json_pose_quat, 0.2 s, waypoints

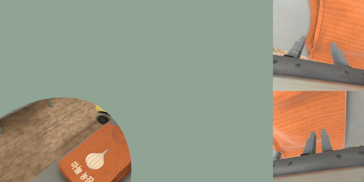R 353 -131 84, -15 17 -97, -57 -82 -5, 14. L 413 79 83, 10 14 -99, -56 -81 -17, 64. Base. Camera 311 -1092 750, -14 82 -56, 99 12 -8
{"right": {"position": [0.353, -0.131, 0.084], "rotation": [0.057, -0.948, 0.296, 0.099], "gripper": 0.014}, "left": {"position": [0.413, 0.079, 0.083], "rotation": [0.083, -0.951, 0.296, -0.025], "gripper": 0.064}, "base": [0.000, 0.000, 0.000]}

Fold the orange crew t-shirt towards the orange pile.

{"right": {"position": [0.321, -0.146, 0.076], "rotation": [0.058, -0.945, 0.296, 0.127], "gripper": 0.011}, "left": {"position": [0.418, 0.071, 0.078], "rotation": [0.082, -0.951, 0.296, -0.026]}}
